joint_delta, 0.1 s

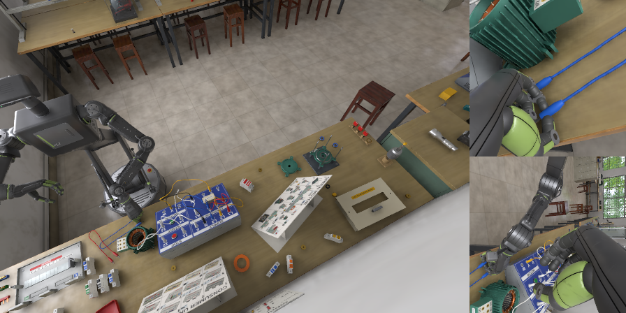R joints 76 27 -41 97 100 -87 -70, 473 -24 1146, 48 35 -80, -59 81 1, 25, tips 15 27 124, 21 66 126, 4 67 125, -13 67 122, -27 69 110. L joints 50 33 -70 90 23 -71 71, 557 162 774, 0 -2 -100, -98 -20 0, 0, tips 18 -37 104, 18 -60 106, 7 -43 66, -9 -40 59, -21 -39 54. Torso joints 410. Base. Camera 1133 583 2018, -48 19 -86, 44 90 -4

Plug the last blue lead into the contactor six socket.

R500500500500500500501501t500500500i500500500m500500500r500500500l500500500 L507511508520512485494500t501493497i501506498m500499498r500499499l500499499 B500500500
